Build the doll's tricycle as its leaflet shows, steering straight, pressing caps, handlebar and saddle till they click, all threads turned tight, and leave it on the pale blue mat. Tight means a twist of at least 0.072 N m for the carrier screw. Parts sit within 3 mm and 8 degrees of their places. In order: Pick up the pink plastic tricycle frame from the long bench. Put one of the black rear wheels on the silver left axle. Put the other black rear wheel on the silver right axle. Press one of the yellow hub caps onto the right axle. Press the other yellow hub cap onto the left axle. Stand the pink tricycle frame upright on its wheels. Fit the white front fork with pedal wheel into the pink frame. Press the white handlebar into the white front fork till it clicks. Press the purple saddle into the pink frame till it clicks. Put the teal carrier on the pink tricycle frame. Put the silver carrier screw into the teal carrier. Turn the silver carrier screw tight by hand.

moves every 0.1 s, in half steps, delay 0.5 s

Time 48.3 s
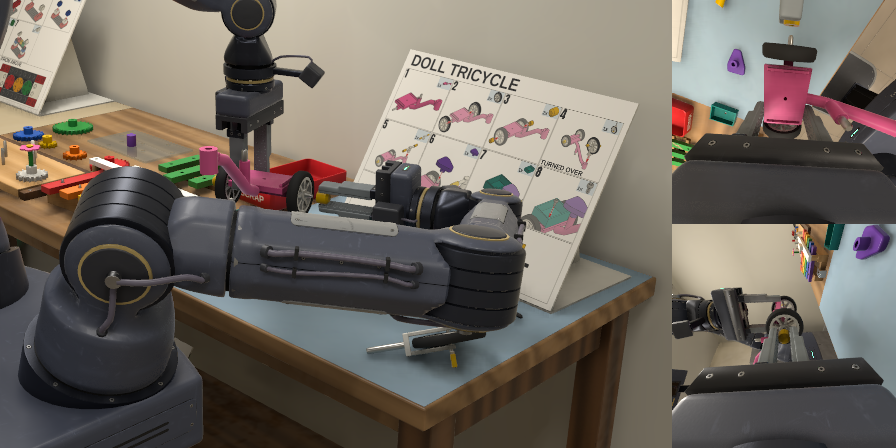C522 R499624590408501538503600504016e536609492 L475623599501600500462500408055e403530598

R494498499
R491498502501500502500
R488498502
hold
R493498501
R491500502
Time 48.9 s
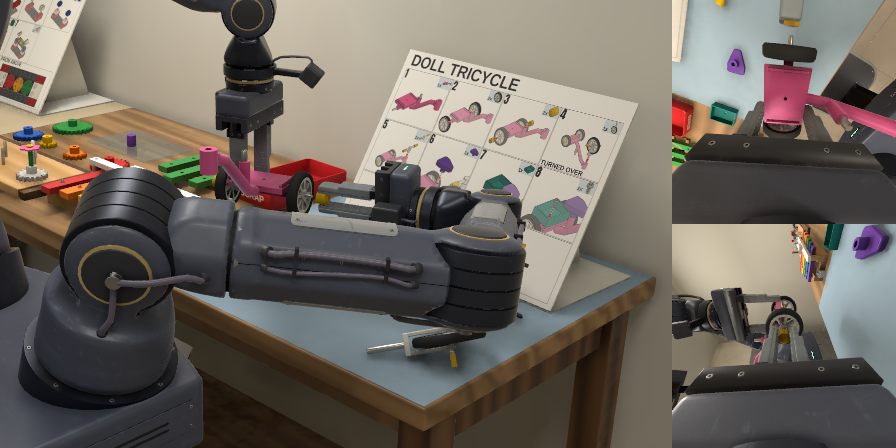C522 R498624590408502538504600504016e536609492 L475623599501600500462500408055e403530598

R490500503
R488498504
R488498504
R490498503
R488498502
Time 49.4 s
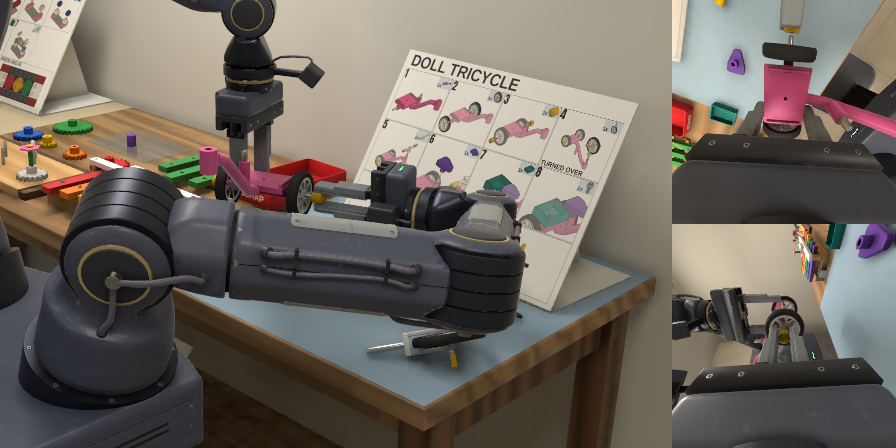C522 R497624591408501538503600505016e536610493 L475623599501600500462500408055e403530598

R487498503
R487498503
R485498504
R484498505500500500500
R499498498 L499498498500500500500
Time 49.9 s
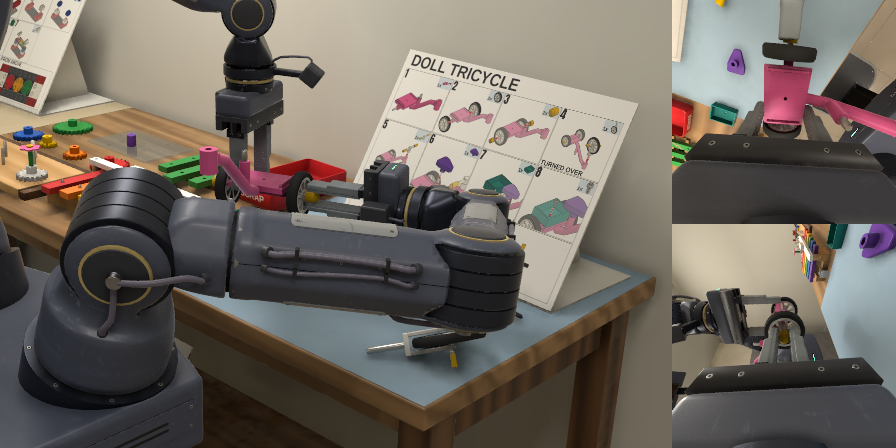C522 R494624592408501538503600505016e536610493 L475623599501600500462500408055e403530598

hold
hold
hold
L497498500
hold
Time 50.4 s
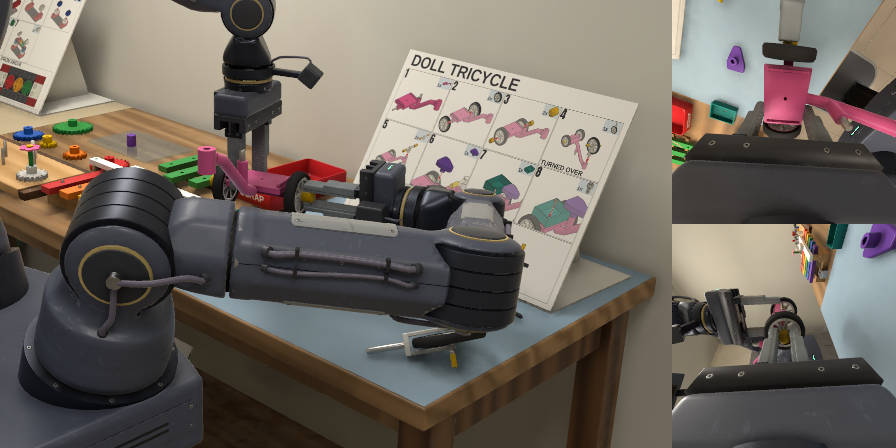C522 R493624592408501539503600505016e536610493 L474623600500600500462500408055e403530598

hold
R494498499
R491498502
R487498503
R482498507
R479496506
R475496507
R475496507
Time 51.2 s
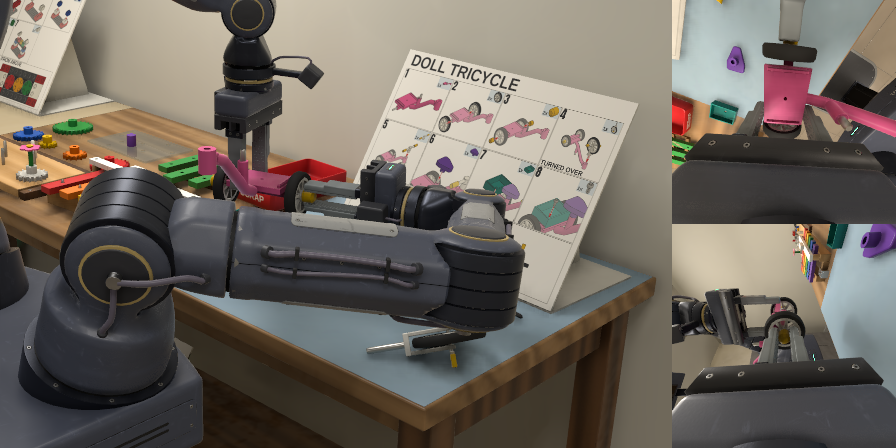C522 R494624592408501539503600505016e536610493 L474623599500600500462500408055e403530598

R477496506
R478494505
hold
hold
R496494498
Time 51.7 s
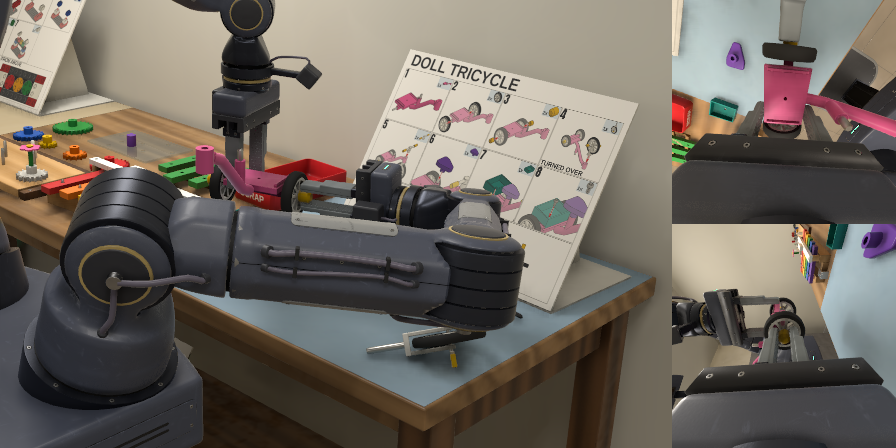C522 R492625593408501539503600504016e536610494 L473623600498600500462500408055e403530598

R507494492501498502512
R508496494
hold
R497498500
hold
hold
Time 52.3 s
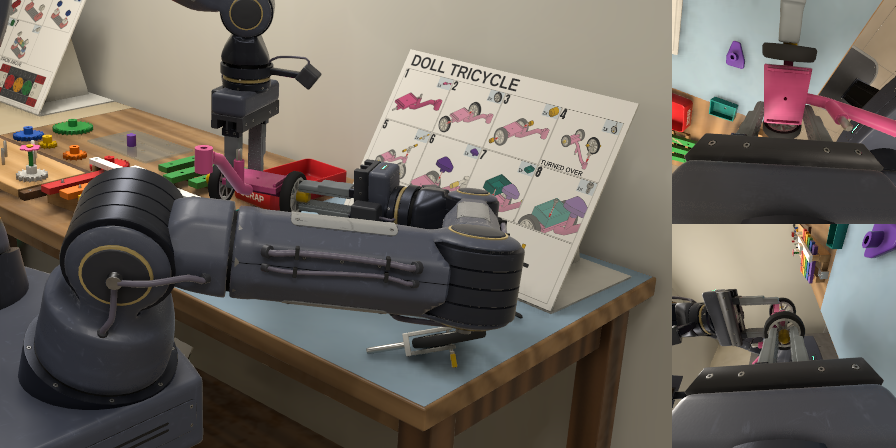C522 R493624593408501539503600504016e536610493 L473623600499600500462500408055e403530598

hold
R509498495
R518500491499502498500
R527504483494506492500
R532508477486510483500 L494498502
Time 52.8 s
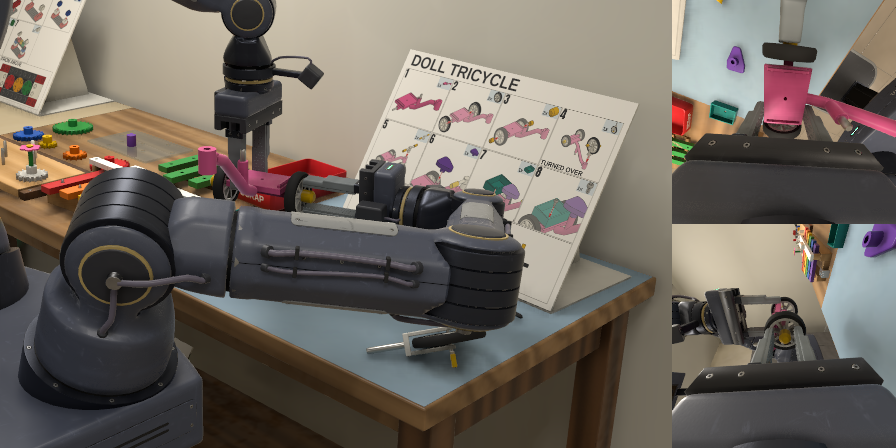C522 R493624592408501538503600505028e536610493 L474623599500600500462500408055e403530598

R529516472476520470500 L486498511
R522524470467528459500e491402438 L472498523
R518526468460534453500e479376442 L456498538
R518528465457536450500e466360458 L448498547
R518528465457534450500 L453498540
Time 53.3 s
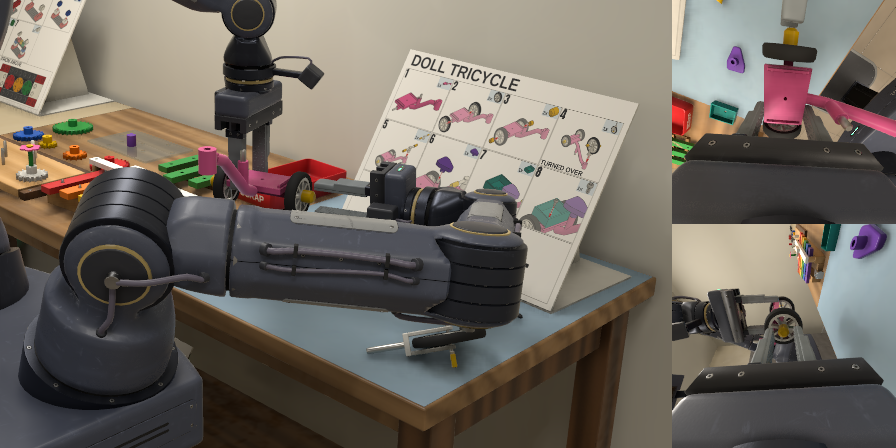C522 R499625589410508542509600499028e536605489 L474623600500600500462500408055e403530598

R520526461456536448500 L465498530
R521526460456536448500 L481498515
R522524457459534449500
R523522456457536447500
R524518453456536448500e412404563
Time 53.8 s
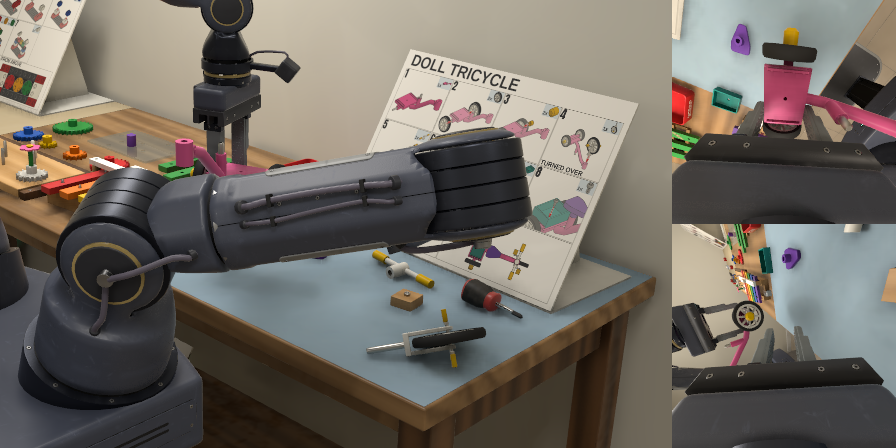C522 R505633580438558553541581458028e529572476 L464623609500600500462500408055e394528600

R522514451457536450500e427434566 L497498500
R522514451457536450500
R521512450457536450500
R523512448456536448500
R521510447455538447500
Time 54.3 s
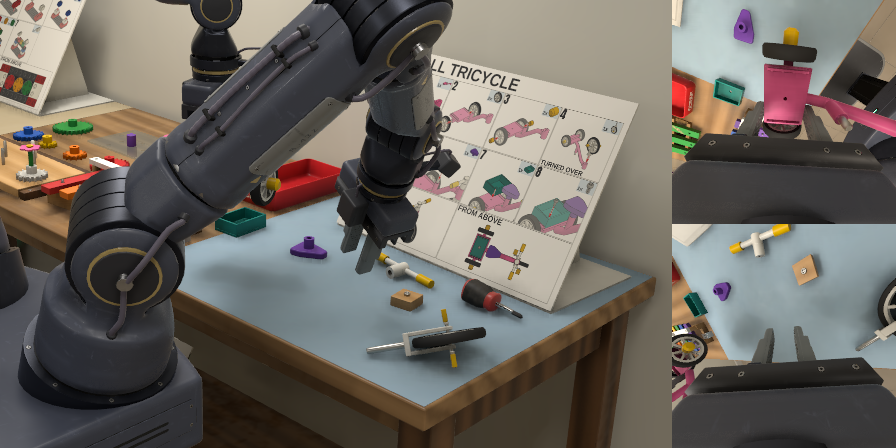C522 R511640569491594533548533419028e507538487 L462623611500600500462500408055e393528600

R521508450456536448500
R519508454464530455500
R517512461471524464500e504536582
R515514470480516478500
R511512481488508489500
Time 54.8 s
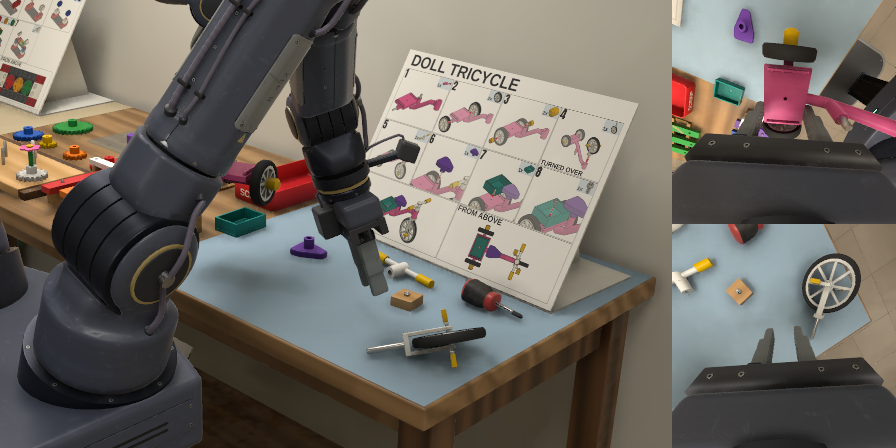C522 R518643555539591490521481404028e496532508 L462623611500600500462500408055e393528600

R505506491
hold
hold
hold
R500502497
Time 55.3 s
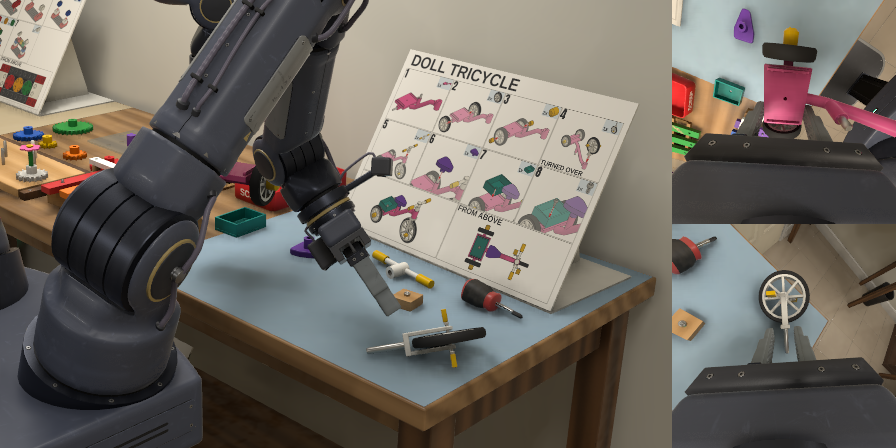C522 R522646546558572462494457410028e497539526 L462623611500600500462500408055e393528600

R503506495
R509512492
R512516490
R514518489
R512516490
R509512492
R506506495
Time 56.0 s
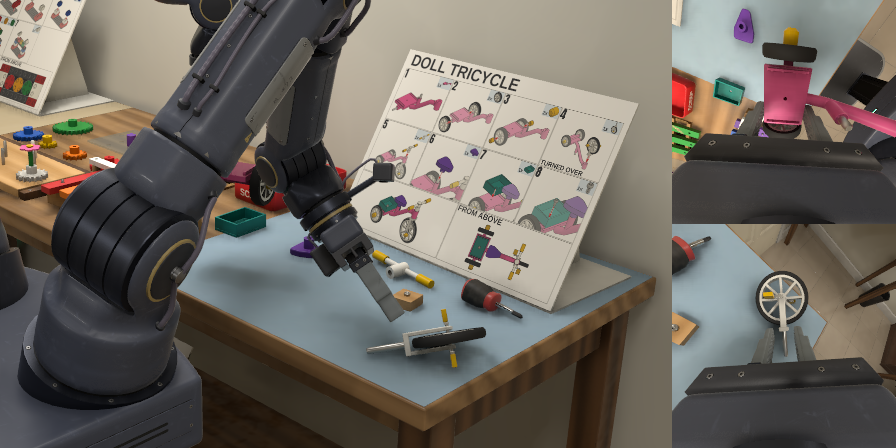C522 R523647546558572462494457410028e498540526 L462623611500600500462500408055e393528600

R503502497
R500500497
hold
R499498498500500500479
hold
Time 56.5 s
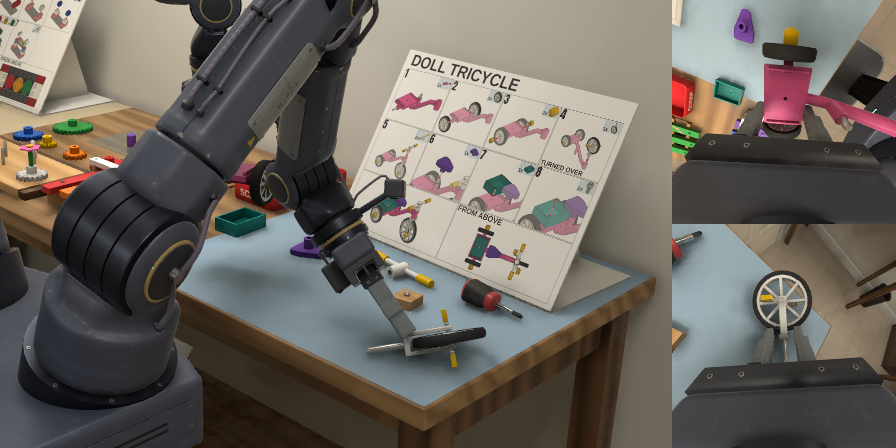C522 R527652544558572461494457410028e500542527 L462623611500600500462500408055e393528600

hold
hold
hold
hold
hold
hold
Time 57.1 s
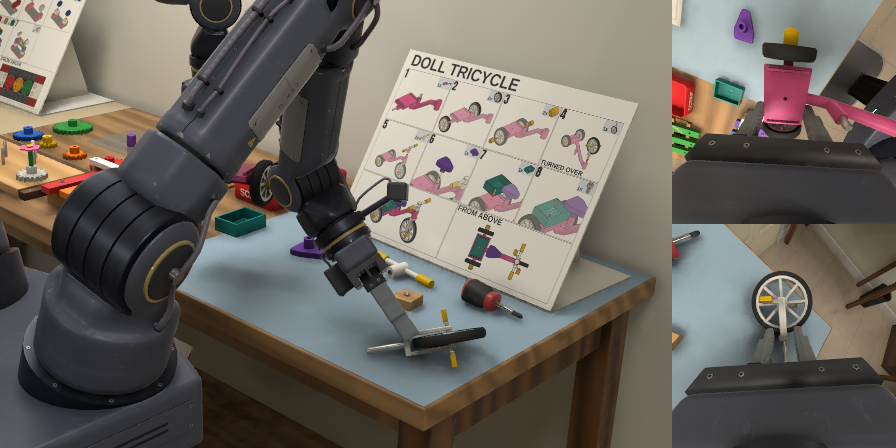C522 R527652543558572461494457410026e500542527 L462623611500600500462500408055e393528600

R499486498
R499470498
R496452501501502504500
R491440505503504513500
R483444511505506529500
R474454518508508545500
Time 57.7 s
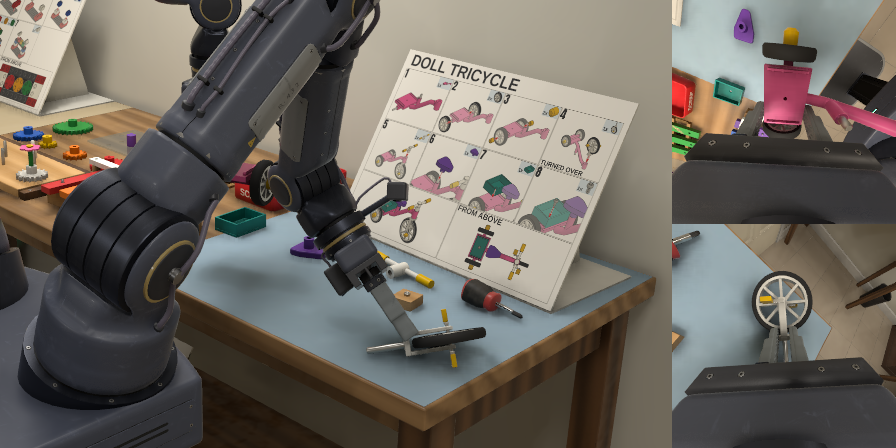C522 R527651543558572461494457410015e500541527 L462623611500600500462500408055e393528600

R467464526511510558500
R463468530514512566500
R459470533515514570500
R458472534514514571500e541526480
R458480534512514570500e551538493
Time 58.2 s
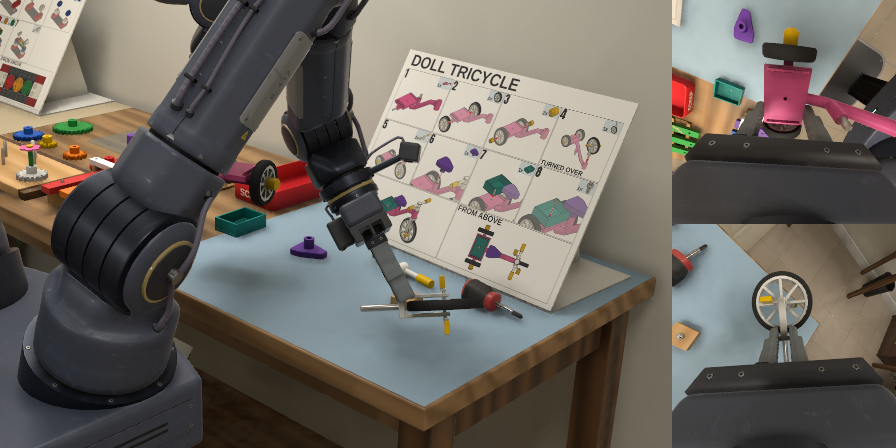C522 R524638546540583462499459409015e497533513 L462623611500600500462500408055e393528600

R458488534512514570500 L500498497
R459500533514512568500 L507500497500496500500
R459508533515514573500 L521502494500488500500
R461510531514514571500 L548506487499474498500
R462510533513512567500 L575512481499462498500
